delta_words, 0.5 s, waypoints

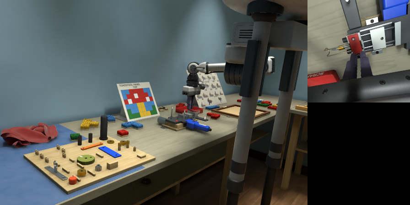R 230 307 1422, 0 100 0, -70 0 -71, 9. Base. Camera 397, 1 20 98, 100 -7 0

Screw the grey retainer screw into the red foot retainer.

R right 0 cw 23 close 9 B500500500
